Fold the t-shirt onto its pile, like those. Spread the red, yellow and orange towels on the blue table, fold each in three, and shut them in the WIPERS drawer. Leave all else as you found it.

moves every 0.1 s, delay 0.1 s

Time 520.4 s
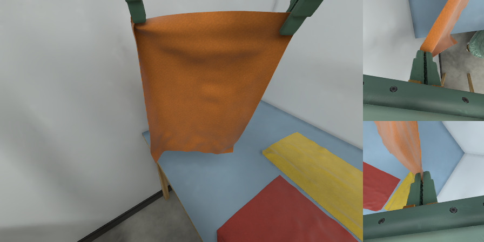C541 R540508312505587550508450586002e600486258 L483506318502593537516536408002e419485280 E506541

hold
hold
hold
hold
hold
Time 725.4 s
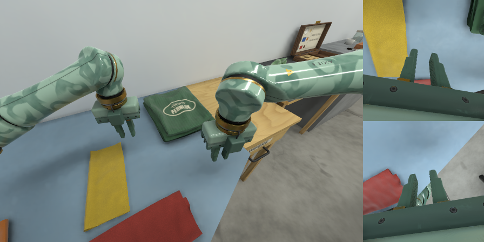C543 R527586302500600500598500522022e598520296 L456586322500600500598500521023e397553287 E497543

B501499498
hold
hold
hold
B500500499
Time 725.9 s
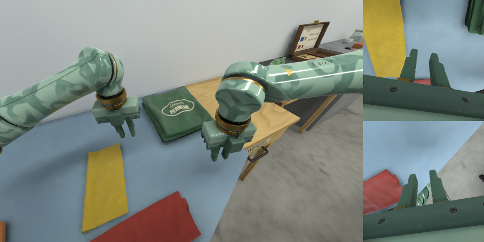C543 R527586302500600500598500522022e598520295 L456586322500600500598500521023e397553287 E497543

B500499497
B501498495
B501498494
B501497492
B502497491
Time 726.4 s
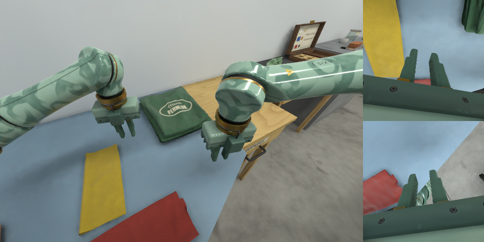C543 R527586302500600500598500522022e598520296 L456586322500600500598500521023e397553287 E497543

B503496490
B503495488
B503495487
B503495486
B503494485
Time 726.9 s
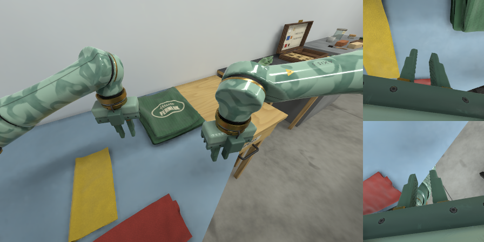C543 R527586302500600500598500522022e598520296 L456586322500600500598500521023e397553287 E497543

B503494484
B503494483
B503494482
B504494483
B504493483
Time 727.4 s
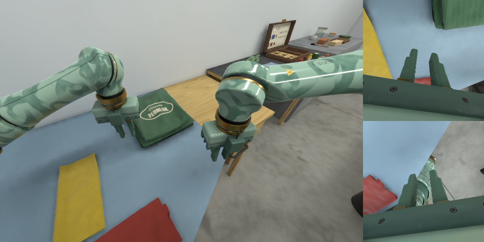C543 R527586302500600500598500522022e598521296 L456586322500600500598500521023e397553287 E497543

B503493482
B503494482
B504494483
B504494484
B503494484
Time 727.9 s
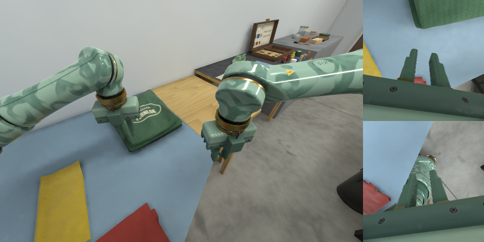C543 R527586302500600500598500522022e598521296 L456586323500600500598500521023e397553287 E497543

B503494485
B503494486
B503495487
B502496488
B502496490
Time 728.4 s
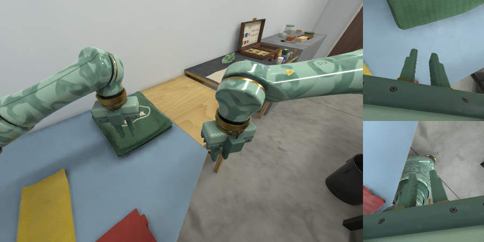C543 R527586302500600500598500522022e598520296 L456586322500600500598501521023e397553287 E497543

B502497491
B502497492
B501498494
B501499496
hold
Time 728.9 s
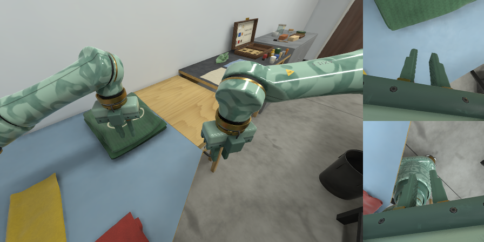C543 R527586302500600500598500522022e598520296 L456586322500600500598501521023e397553287 E497543

B500498497
B502495488
B506490473
B509484457
B511479444
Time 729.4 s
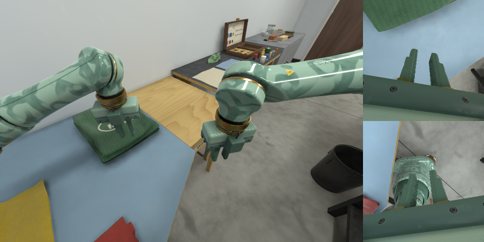C543 R527586303500600500598500522022e597521297 L456586323500600500598500521023e396553285 E497543

B512476436
B512474433
B512475435
B512477441
B510482452
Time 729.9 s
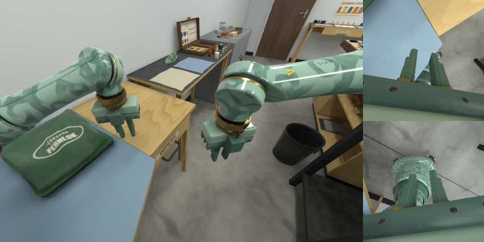C543 R527586302500600500598501522022e595520297 L456586322499600500598501521023e394553284 E497543

B507487466
B503493483
hold
hold
hold
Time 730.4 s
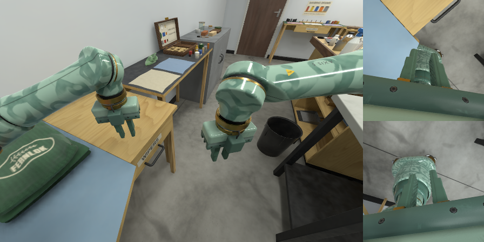C543 R527586302500600500598500522022e599521296 L456586323499600500598501521023e398553288 E497543

hold
hold
hold
R499502501501502502510
R498506504501503505500
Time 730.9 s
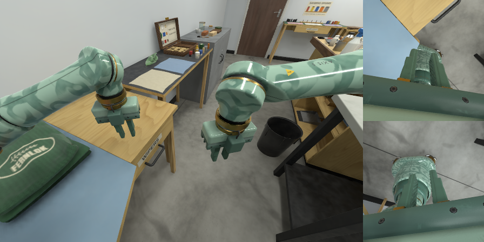C543 R527586303499600500598501521022e599521296 L456586322500600500598500521023e398553288 E497543

R497511506502505508500
R495514508503507510500
R492516510503508512500
R490518512503509513500
R489520513504509513500
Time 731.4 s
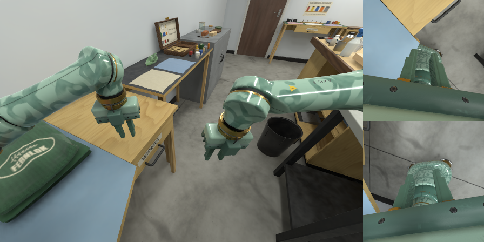C543 R524593307482598505598517510032e604529294 L456586322500600500598500521023e398553287 E497543

R488521514504509513500
R486522514504509514500
R485523514504510514500
R483523514504510514500
R482523514504509514500
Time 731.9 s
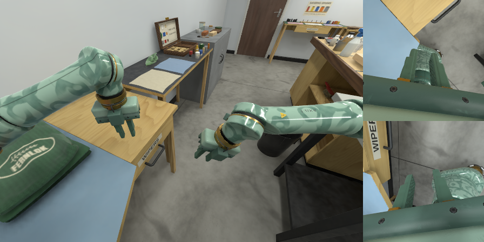C543 R516605315461591516591541494032e608543293 L456586322500600500598500521023e398553287 E497543

R482524514503507514500
R481525515502506514500e497529497
R478526515502506514500
R476527516502505514500
R474527517502505514500
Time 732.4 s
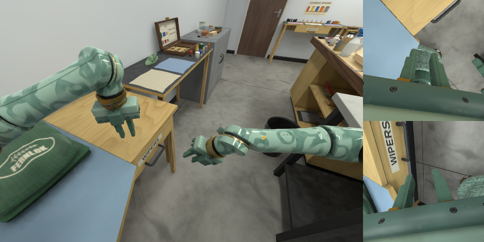C543 R506619323442577525577562485032e607560291 L456586322500600500598500521023e398553287 E497543

R472528517502505514500
R470529518501505515500
R469529519501505514500e474536495
R470528517502505513500e472533495
R472525516502504512500e472530494
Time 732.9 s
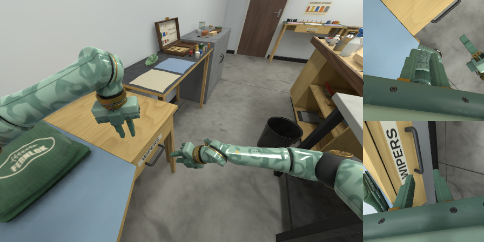C543 R490634333427560532557580480032e596579289 L456586322500600500598500521023e398553287 E497543

R478519512501503509500e476524494
R484513509501503506500e481516496
R491507505501502504500
hold
hold
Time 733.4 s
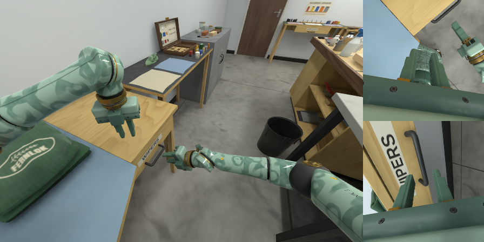C543 R482642338421550536545587479032e585589288 L456586322500600500598500521023e398553287 E497543

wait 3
R500499500
hold
hold
R497501502
R494502503
R491504504
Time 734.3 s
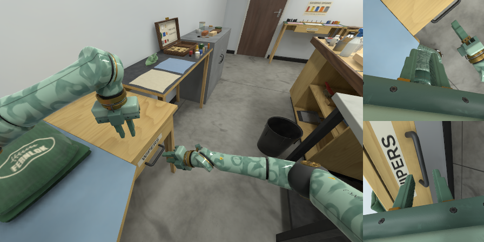C543 R480643339421550536545587479032e584589288 L456586322500600500598500521023e398553287 E497543

R490506506
R487507507
R486508508
R485508508
R485508508
